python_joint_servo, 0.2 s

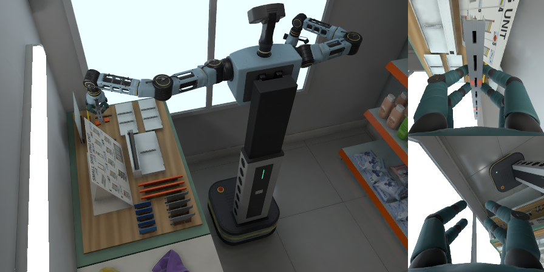R joints 34 94 -29 131 99 -85 -111, 355 -311 346, 6 12 -99, -87 50 0, 30, tips 19 -23 131, 19 24 131, -19 23 131, -19 -24 131. L joints 83 111 -75 44 96 -90 -156, 135 803 372, 22 4 -97, -3 100 4, 13, tips 19 14 130, 19 -15 130, -19 -14 130, -19 15 130. Torso joints 865. Base. Camera -1281 715 1611, 65 -21 -73, -29 -96 2
right.servo_j([0.593, 1.633, -0.502, 2.286, 1.724, -1.480, -1.940])
right.gripper.move(0.030)
right.move_thumb(0.019, -0.023, 0.131)
right.move_index(0.019, 0.024, 0.131)
right.move_middle(-0.019, 0.023, 0.131)
right.move_ring(-0.019, -0.024, 0.131)
left.servo_j([1.450, 1.941, -1.308, 0.761, 1.680, -1.577, -2.715])
left.gripper.move(0.013)
left.move_thumb(0.019, 0.014, 0.130)
left.move_index(0.019, -0.015, 0.130)
left.move_middle(-0.019, -0.014, 0.130)
left.move_ring(-0.019, 0.015, 0.130)
torso.move(0.865)
base.move(0.000, 0.000, 0.000)

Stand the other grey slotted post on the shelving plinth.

right.servo_j([0.592, 1.641, -0.504, 2.287, 1.728, -1.472, -1.943])
right.gripper.move(0.031)
left.servo_j([1.438, 2.102, -1.365, 1.167, 1.620, -1.502, -2.604])
left.gripper.move(0.000)
left.move_thumb(0.019, -0.011, 0.117)
left.move_index(0.019, 0.024, 0.103)
left.move_middle(-0.019, 0.026, 0.101)
left.move_ring(-0.019, -0.022, 0.104)
